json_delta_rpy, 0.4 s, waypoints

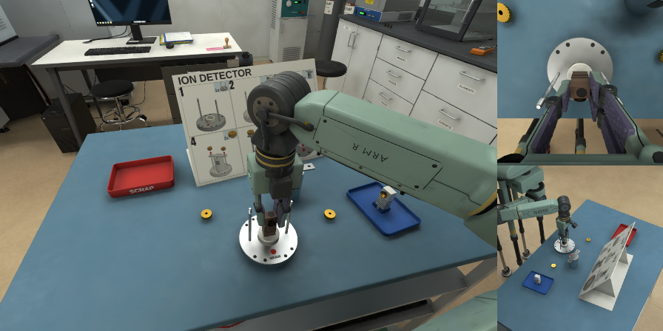R 542 -102 95, 0 0 -100, 7 -100 0, 25. Base. Head -9 40. Camera 240 -13 489, 76 -11 -64, -15 -99 0

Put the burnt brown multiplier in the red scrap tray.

{"arm": {"position": {"x": 4.6, "y": 5.8, "z": 113.5}, "grip": 0.11}, "base": {"forward": -0.1, "left": -0.1, "turn_left": 0.0}, "head": {"pan": 0.1, "tilt": 0.0}}
